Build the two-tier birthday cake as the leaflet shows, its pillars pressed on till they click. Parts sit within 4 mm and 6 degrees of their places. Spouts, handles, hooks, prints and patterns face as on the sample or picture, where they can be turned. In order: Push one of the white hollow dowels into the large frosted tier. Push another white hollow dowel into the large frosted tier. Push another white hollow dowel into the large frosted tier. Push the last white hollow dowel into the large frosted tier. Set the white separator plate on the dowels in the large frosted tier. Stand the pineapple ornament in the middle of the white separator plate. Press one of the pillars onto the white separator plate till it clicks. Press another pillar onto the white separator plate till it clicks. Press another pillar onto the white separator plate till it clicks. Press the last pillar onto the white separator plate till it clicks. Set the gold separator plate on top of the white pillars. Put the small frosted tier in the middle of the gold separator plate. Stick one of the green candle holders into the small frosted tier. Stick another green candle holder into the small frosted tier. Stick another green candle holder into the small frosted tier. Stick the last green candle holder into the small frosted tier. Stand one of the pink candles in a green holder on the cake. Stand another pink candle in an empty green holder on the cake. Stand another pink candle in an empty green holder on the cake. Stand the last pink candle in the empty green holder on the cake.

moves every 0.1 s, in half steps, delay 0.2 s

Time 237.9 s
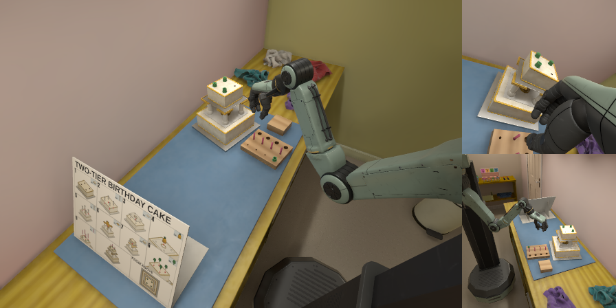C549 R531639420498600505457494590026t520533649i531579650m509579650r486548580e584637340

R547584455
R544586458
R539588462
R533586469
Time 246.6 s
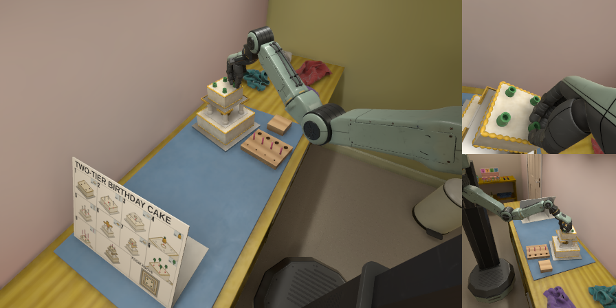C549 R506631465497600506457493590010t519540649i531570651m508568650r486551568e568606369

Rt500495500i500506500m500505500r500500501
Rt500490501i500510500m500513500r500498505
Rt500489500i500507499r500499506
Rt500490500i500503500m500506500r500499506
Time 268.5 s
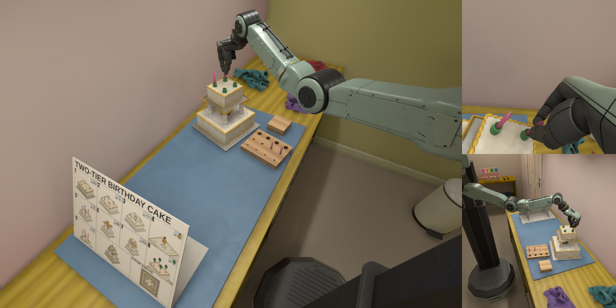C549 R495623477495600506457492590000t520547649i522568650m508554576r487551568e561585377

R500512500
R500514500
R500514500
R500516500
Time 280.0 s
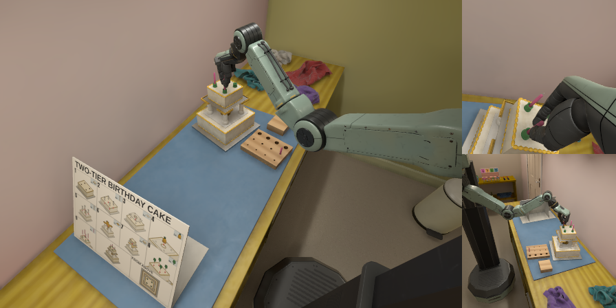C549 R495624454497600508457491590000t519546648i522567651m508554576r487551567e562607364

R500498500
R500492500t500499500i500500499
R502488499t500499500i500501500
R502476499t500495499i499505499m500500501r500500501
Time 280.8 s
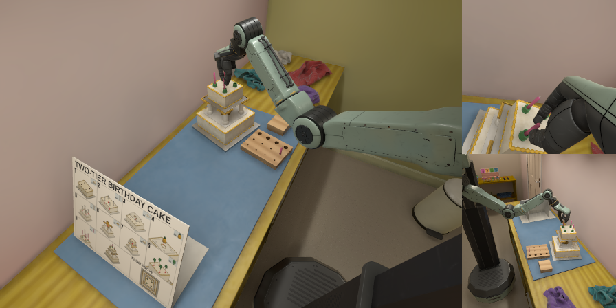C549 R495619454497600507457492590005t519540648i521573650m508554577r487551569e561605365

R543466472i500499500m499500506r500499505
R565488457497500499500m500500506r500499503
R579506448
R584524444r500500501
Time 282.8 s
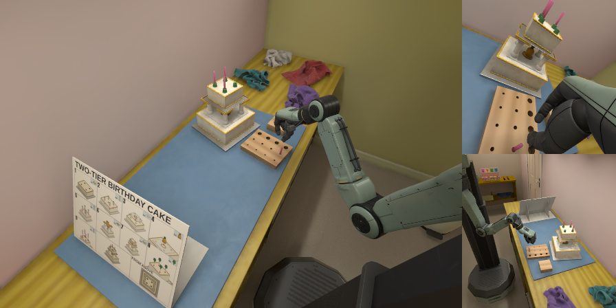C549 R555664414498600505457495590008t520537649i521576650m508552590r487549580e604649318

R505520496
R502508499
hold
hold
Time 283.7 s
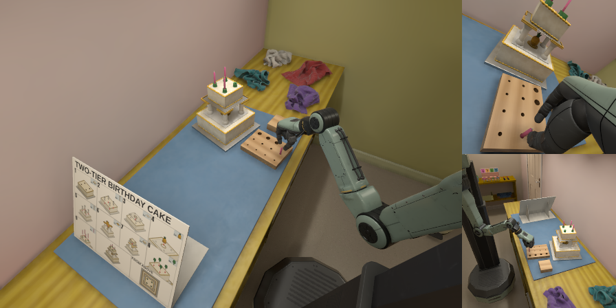C549 R557673413498600504457496590008t520537649i521576650m508552590r487549580e607650313

R500536500
R502528499
R502516499
R500506500
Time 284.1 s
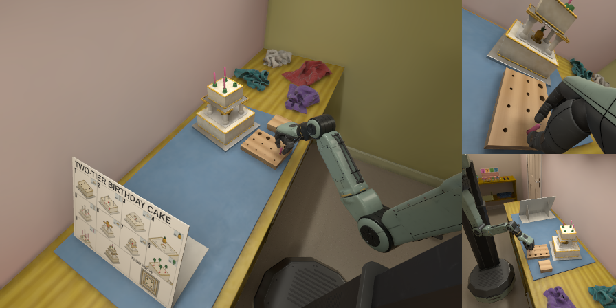C549 R557680413498600503457496590008t520537649i521576650m508552590r487549580e607651311

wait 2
Rt500501500i500499500
Rt500505500i501496500
hold
Rt499504500i500496500
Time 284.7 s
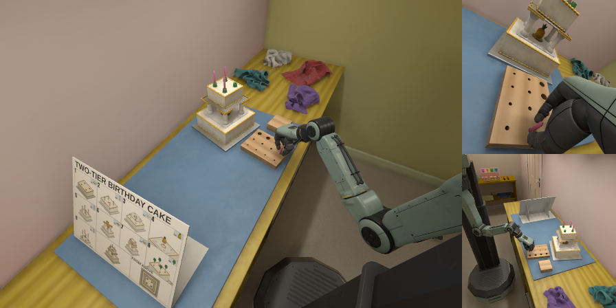C549 R557682413498600504457496590008t520537649i521575650m508552590r487549580e608651310

Rt500504500i500496500
Rt500504500i500496500
Rt500504500i501496500
Rt499500500i500499500
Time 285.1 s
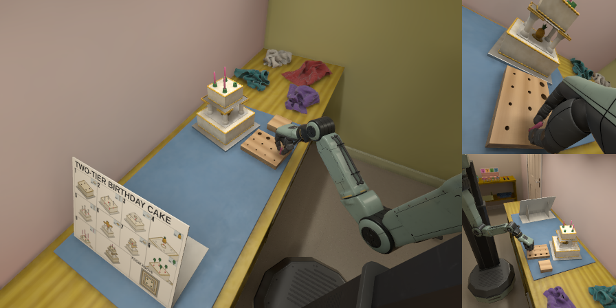C549 R557681413498600504457496590000t519542649i521570650m508552590r487549580e608651310

Rt500503499i500497499m500500499r500500499
Rt501505498i501495498m500499496r500500496
Rt501507498i501494498
Rm500500496r500500496
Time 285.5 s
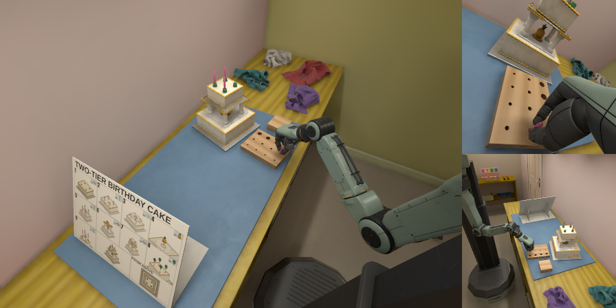C549 R557681413498600504457496590000t519544649i522568650m508552589r487549579e608651310

Rm500500496r500500497
Rm500500496r500500497
Rm500500496r500501497
R500498500t501507498i501493498
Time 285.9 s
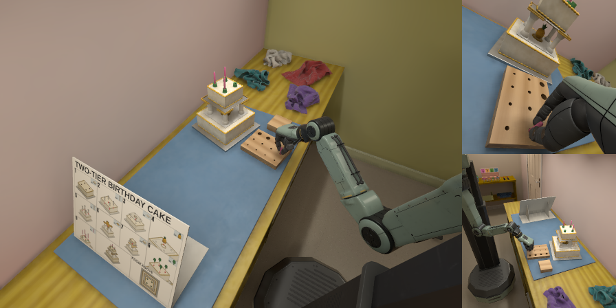C549 R557681413498600504457496590000t519545648i522568650m508552584r487549574e608651310

R500482500t502511497i502489497m500501497r500501498
R500462500t502512496i502488496m500501497r500501497
R500446500t502512496m500501497
R498436501500498500500r500501498
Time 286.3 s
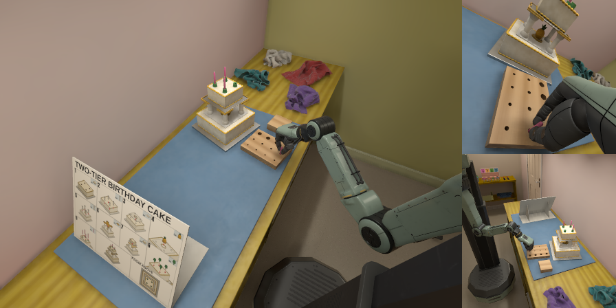C549 R557680413498600504457496590000t519545648i522567650m508552580r487550571e607651310

R492418507t502512496m500501498
R487402516500500500500
R479398523
R472398529
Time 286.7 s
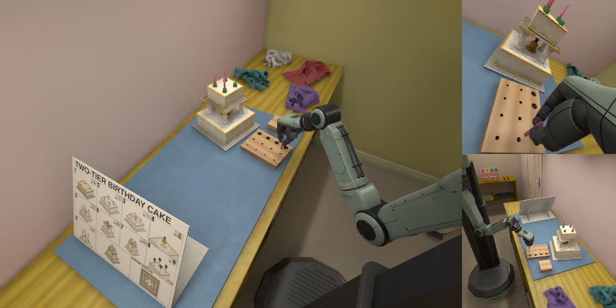C549 R556665413498600504456495590000t519545648i522567650m508554577r487551568e605650316

R464402536
R460408542
R454414549
R449416553
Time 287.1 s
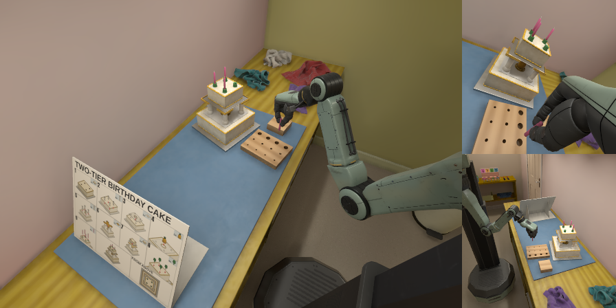C549 R550643420498600504457495590000t519545648i522567650m508554576r487551568e596644333

R444424557
R442432562
R437442568
R434450569
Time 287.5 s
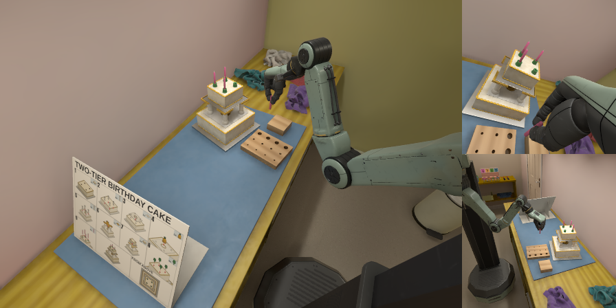C549 R539625431498600504457496590000t519545648i522567650m508554576r487551568e585631351

R429460573
R428472576
R431488574
R436502568
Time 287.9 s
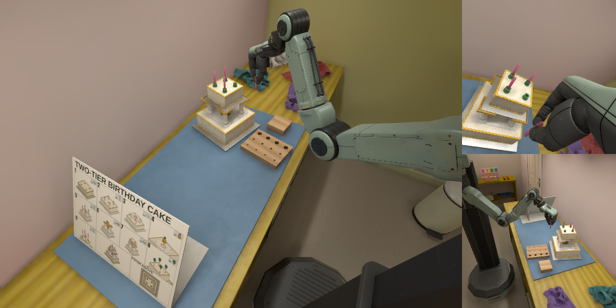C549 R525614446499600503456497590000t519545648i522567650m508554576r487551568e574615365

R447512558503500501500
R458520543
R474520529
R487516516
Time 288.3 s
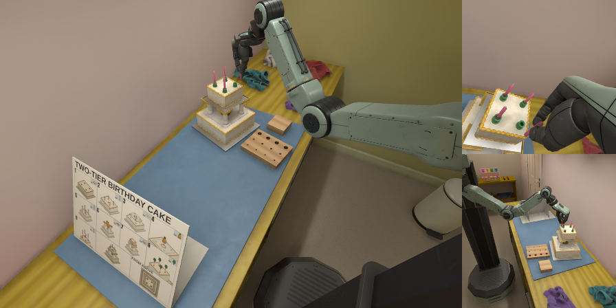C549 R510613461499600502456498590000t519545648i522567650m508554576r487551568e567601372

R494510507
hold
hold
hold
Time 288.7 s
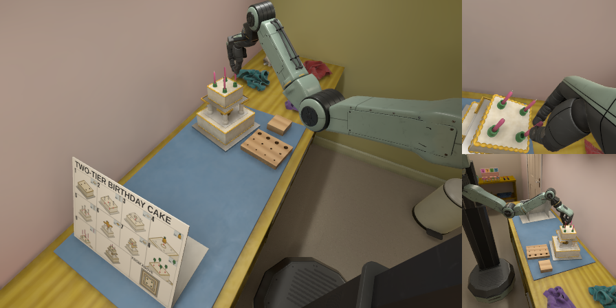C549 R506616465499600503456497590000t519545648i522567650m508554576r487551568e565597373

R502510499503502503500t503512496r500501499
R504520501504502505500
R503522501503500503500
R500520500
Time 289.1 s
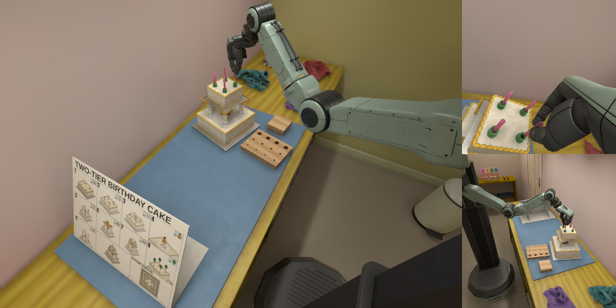C549 R506617465498600505457495590000t520546648i522567650m508554576r487551568e566599372

R499520498
R500520500
R502518499
R502518499
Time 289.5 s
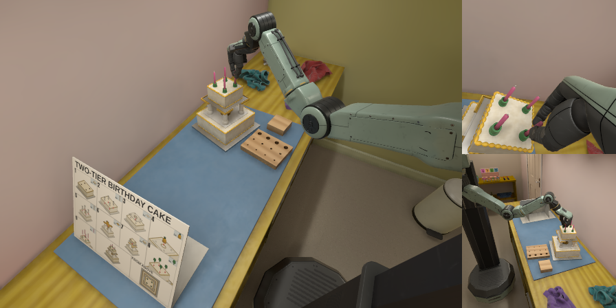C549 R506621466496600506457493590000t520546648i522567650m508554576r487552567e567602371

R500514500
R500512500
R500514500
R500514500
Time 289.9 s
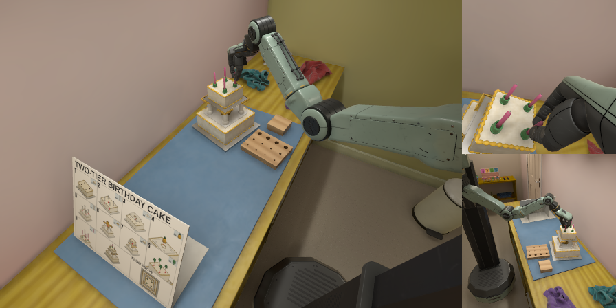C549 R506623466496600506457493590000t520546648i522567650m508554576r487552567e567603370

R500516500
R500516500
hold
hold
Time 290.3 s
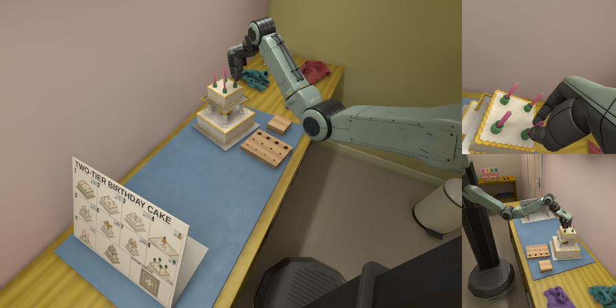C549 R506624466496600507457492590000t520546648i522567650m508554576r487552567e568604370

R500512500t502506498i501494498
R502508499t501500500i500499500
R502504499t500499500i500501500
R500500500
R500492500t500499500i500501500
R500488500i500501500
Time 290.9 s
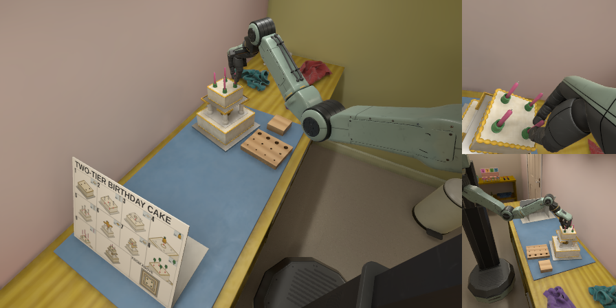C549 R506625466496600506457493590000t520544648i522569650m508554576r487552567e568604370

R500476500t500495500i500505500m500500501r500500501
R502462499t500492500i499508500m500501504r500498505
R502446499t499489500i498511500m500498508r500499506
R502434495t500488500i498511500m500498509r500499506
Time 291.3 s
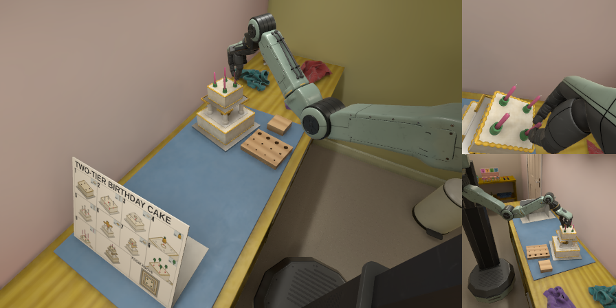C549 R506621466496600506457493590003t520541648i522572650m508554577r487552568e567603371

R508420482t500488500i499511499r500499506
R515414467t500488500i499511500r500498505
R523422451t500488500i500511500m499500503r500498504
R529438438i500507500m499500503
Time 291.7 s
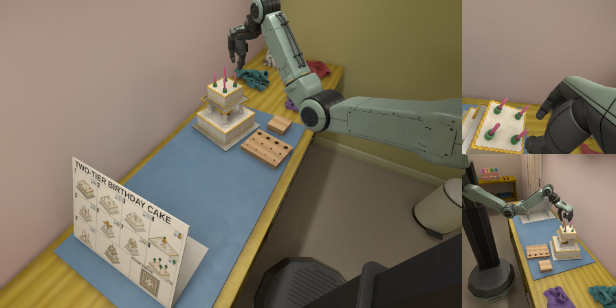C549 R508605463496600506457493590024t520527648i520586650m508552586r487550576e566598373

R527460441i500504500
R523478453r500500501
R516490469
R509494484
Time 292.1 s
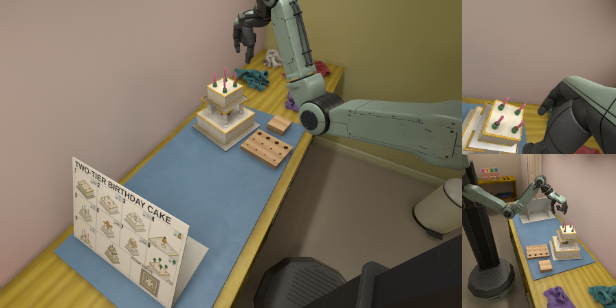C549 R513593451496600507457492590038t520517648i520595650m507552589r487548579e565599372

R504498494
hold
hold
hold
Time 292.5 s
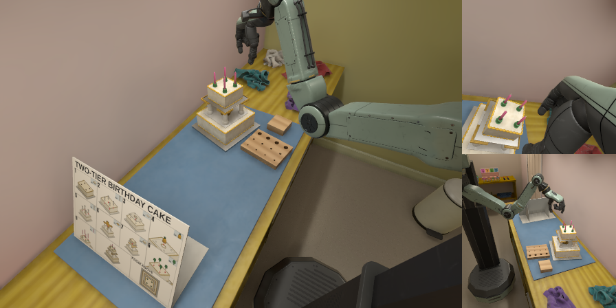C549 R515592448496600506457493590039t520516648i520596650m507552589r487548580e566601371

hold
hold
hold
hold
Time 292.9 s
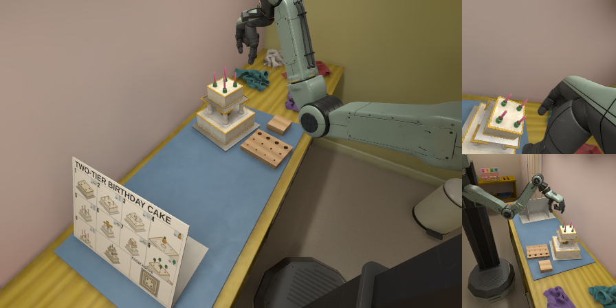C549 R515592448496600506457493590039t520516648i520596650m507552589r487548580e566601371

hold
hold
hold
hold
